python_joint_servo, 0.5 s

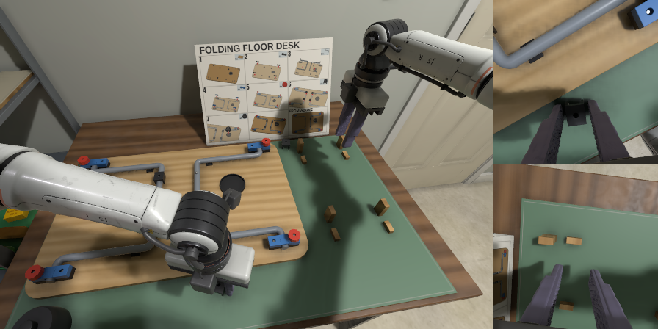R joints 86 38 -90 53 -91 87 -73, 601 -351 102, 0 1 -100, -100 3 0, 38. L joints 85 16 -108 119 -104 76 -95, 291 25 25, 0 0 -100, -36 -93 0, 36. Torso joints 370. Base. Camera 148 -11 537, 66 -10 -74, -14 -99 0
right.servo_j([1.506, 0.656, -1.563, 0.929, -1.587, 1.515, -1.272])
right.gripper.move(0.038)
left.servo_j([1.485, 0.276, -1.884, 2.082, -1.812, 1.325, -1.664])
left.gripper.move(0.036)
torso.move(0.370)
base.move(0.000, 0.000, 0.000)

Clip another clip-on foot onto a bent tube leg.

left.servo_j([1.484, 0.278, -1.886, 2.084, -1.816, 1.323, -1.663])
left.gripper.move(0.013)
